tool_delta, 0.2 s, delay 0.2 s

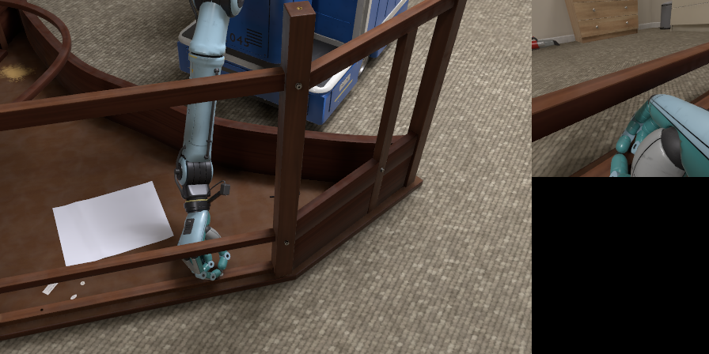R -84 1239 855, 54 77 -34, -54 0 -84, 0, tips 21 43 128, 22 65 131, 7 52 88, -12 48 79, -26 46 71. Camera 1287, 2 72 69, 100 -2 0

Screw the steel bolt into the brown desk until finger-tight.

R501501500475500529500t501513494i502490493m500500493r500500494l502501495
